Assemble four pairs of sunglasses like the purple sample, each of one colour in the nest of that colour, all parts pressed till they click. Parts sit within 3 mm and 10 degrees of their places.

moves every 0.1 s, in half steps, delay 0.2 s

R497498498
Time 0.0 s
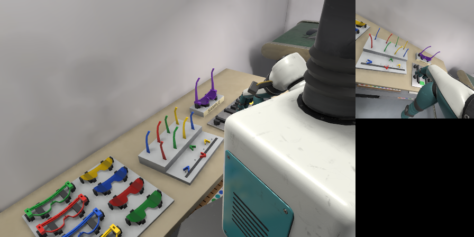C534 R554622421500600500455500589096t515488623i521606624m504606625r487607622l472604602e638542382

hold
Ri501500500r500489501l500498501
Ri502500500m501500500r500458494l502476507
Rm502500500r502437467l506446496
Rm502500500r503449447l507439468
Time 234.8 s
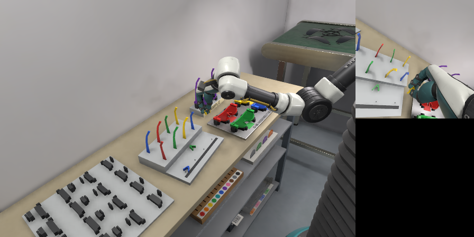C534 R520635464500600500437500578000t514539624i525551626m506554625r490541559l479541553e607622433

R527482607499440497500
R526490601500440500500
R523492583500450500500
R518494560497464501500
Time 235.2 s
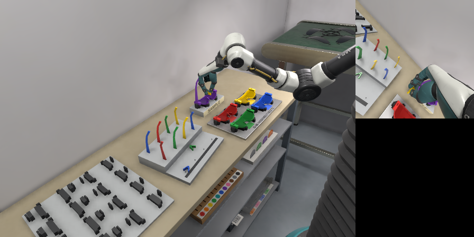C534 R526629487502600500410502544000t514539624i525551626m506554625r490542558l479541553e615620464

R510498529497482501500
hold
hold
hold
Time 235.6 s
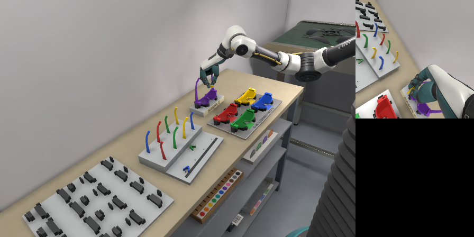C534 R529629498502600500403502523000t514539624i525551626m506554625r490542558l479541553e625612485

B500500499
B502502492
R503496499 B505506479
B508511464
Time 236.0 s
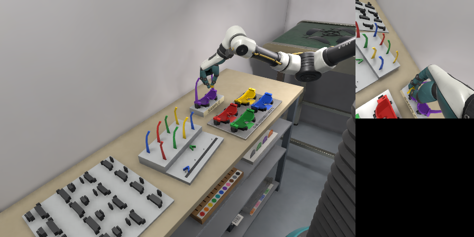C534 R529629499502600500403502523000t514539624i525551626m506554625r490542558l479541553e625612485

B510514452
B513517442
B515519434
B516520429
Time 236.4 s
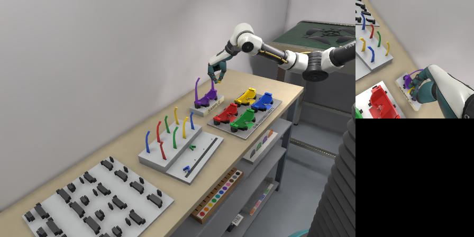C534 R540628509501600499406501535000t514539624i525551626m506554625r490542558l479541553e632612484

B516520430
B515519433
B513517440
B511514450
